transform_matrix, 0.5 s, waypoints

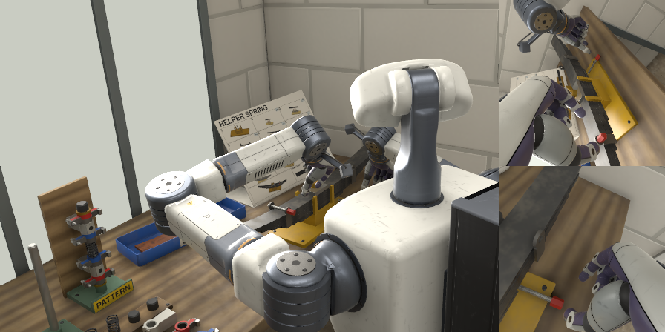R 624 -432 876, 25 25 -94, 28 -94 -17, 25, tips 15 20 124, 15 77 126, 7 44 74, -10 40 66, -21 39 59. L 500 -132 1017, 44 13 -89, -29 96 -1, 22, tips 15 -21 125, 15 -73 126, 7 -44 74, -10 -40 66, -22 -39 59. Base. Camera -501 608 1598, 80 -46 -38, -52 -85 -9
right matrix: 0.925 0.283 0.254 0.624 0.221 -0.944 0.246 -0.432 0.309 -0.172 -0.935 0.876; gripper: 0.025; thumb: 0.015 0.020 0.124; index: 0.015 0.077 0.126; middle: 0.007 0.044 0.074; ring: -0.010 0.040 0.066; little: -0.021 0.039 0.059
left matrix: -0.847 -0.295 0.442 0.500 -0.264 0.956 0.132 -0.132 -0.461 -0.005 -0.887 1.017; gripper: 0.022; thumb: 0.015 -0.021 0.125; index: 0.015 -0.073 0.126; middle: 0.007 -0.044 0.074; ring: -0.010 -0.040 0.066; little: -0.022 -0.039 0.059
base: 0.000 0.000 0.000

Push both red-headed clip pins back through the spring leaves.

right gripper: 0.011; thumb: 0.015 0.030 0.122; index: 0.015 0.061 0.123; middle: 0.007 0.044 0.073; ring: -0.010 0.040 0.065; little: -0.021 0.039 0.058
